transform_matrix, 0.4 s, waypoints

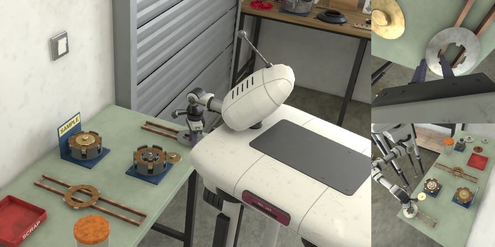R 644 -340 27, 0 0 -100, 81 -59 0, 33. Base. Camera -379 978 1202, 53 -65 -55, -75 -66 6
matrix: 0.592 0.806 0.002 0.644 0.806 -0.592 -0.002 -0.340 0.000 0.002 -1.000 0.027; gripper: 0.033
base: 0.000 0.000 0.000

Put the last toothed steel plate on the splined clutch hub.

matrix: 0.577 0.817 -0.004 0.643 0.817 -0.577 0.001 -0.327 -0.001 -0.003 -1.000 0.064; gripper: 0.001
